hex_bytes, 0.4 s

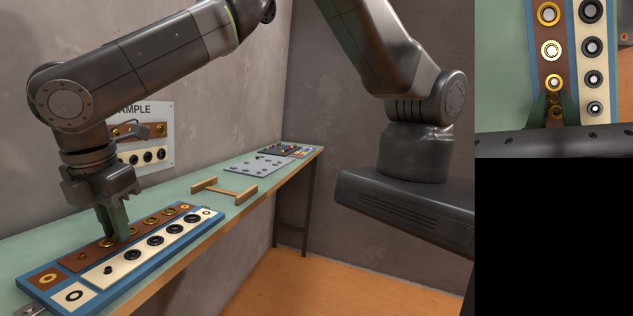R -188 213 370, 11 97 21, 89 0 -46, 19. Base. Camera 244, 1 22 98, 100 -5 0

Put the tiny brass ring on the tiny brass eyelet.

81180277B7E67AAA89FFF800800800
